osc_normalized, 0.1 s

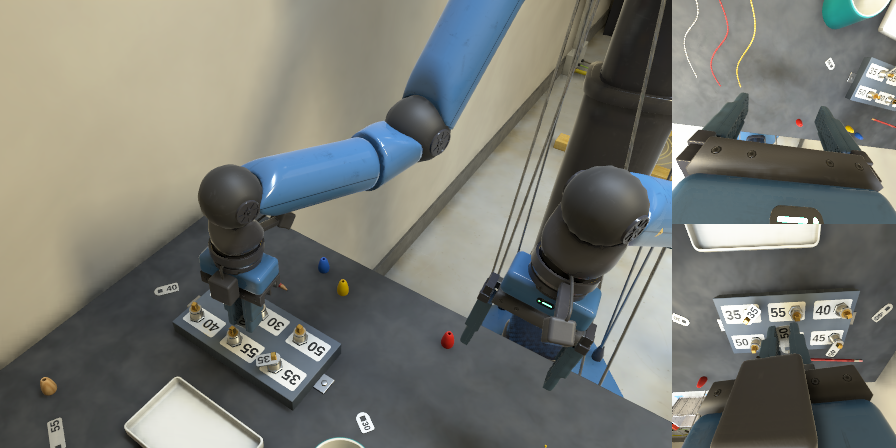R 542 -449 940, 2 -2 -100, -6 -100 2, 18. L 518 -92 1027, 13 -16 -98, -12 -98 15, 94. Camera 968 -121 1602, -67 -29 -68, -40 92 0

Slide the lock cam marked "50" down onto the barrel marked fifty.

[-0.020, 0.115, -0.013, 0.002, 0.000, -0.066, 1.00, 0.000, 0.000, 0.000, 0.000, 0.000, 0.000, -1.00]
